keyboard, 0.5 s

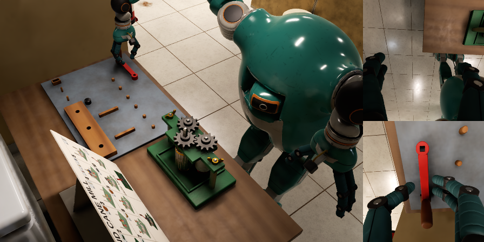R -207 850 1157, -1 100 0, -83 -1 -56, 30, tips 0 -24 146, 12 23 147, -12 23 147. L 297 622 415, 0 100 0, -57 0 82, 126, tips 0 75 145, 12 -74 147, -12 -74 147. Base. Camera 928, 1 73 69, 100 -2 0

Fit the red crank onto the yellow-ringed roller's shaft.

R> a2 f15 l1
